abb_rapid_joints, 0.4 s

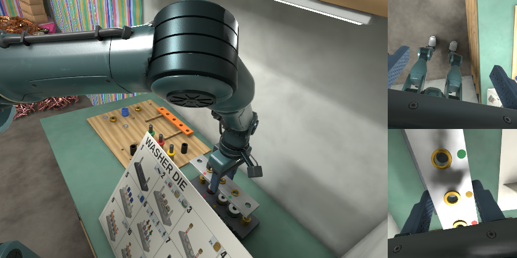R joints 57 126 -107 93 -67 46 -71, 52 -664 140, 0 0 -100, -43 90 0, 52. L joints 116 8 -92 75 114 -98 68, 457 -15 438, 0 0 -100, 0 -100 0, 110. Torso joints 487. Base. Camera -308 -421 637, 74 -28 -62, -26 -96 12
T_ROB_R: MoveAbsJ [56.6,125.8,-107.1,92.9,-66.5,46.3,-71.3], vmax, fine, tool0;
T_ROB_R: g_MoveTo 51.9;
T_ROB_L: MoveAbsJ [115.8,8.0,-92.1,74.7,114.4,-98.0,68.1], vmax, fine, tool0;
T_ROB_L: g_MoveTo 110.0;
Set_torso [486.9];
Set_base [0.0,0.0,0.0];

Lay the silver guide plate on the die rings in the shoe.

T_ROB_R: MoveAbsJ [58.9,120.0,-108.6,84.1,-63.6,47.9,-74.6], vmax, fine, tool0;
T_ROB_R: g_MoveTo 41.7;
T_ROB_L: MoveAbsJ [115.8,8.3,-92.1,75.0,114.4,-98.0,68.1], vmax, fine, tool0;
Set_base [0.1,0.0,0.0];
